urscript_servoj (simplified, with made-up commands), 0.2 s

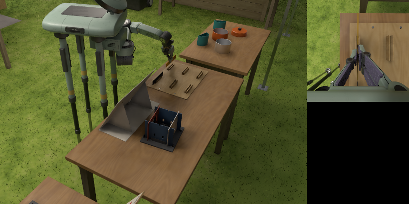R joints -106 101 77 137 98 95 -100, 521 285 87, 15 39 -91, 94 -34 1, 3. Torso joints 609. Base. Camera 662 -1733 1183, -10 79 -60, 99 15 3
servoj([-1.8567, 1.7568, 1.3454, 2.3841, 1.7095, 1.6624, -1.7510])
rq_move(249)
set_torso([0.609])
set_base([0.000, 0.000, 0.0000])

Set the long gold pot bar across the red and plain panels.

servoj([-1.8466, 1.7796, 1.2776, 2.3812, 1.6477, 1.6792, -1.7200])
rq_move(255)
